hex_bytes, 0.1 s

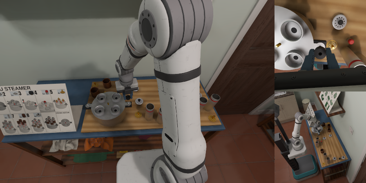R -53 590 454, 1 100 0, 97 -1 23, 27. Base. Camera 753, 0 77 64, 100 0 0

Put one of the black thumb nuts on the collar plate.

7CD80085F800800800DFD800800800
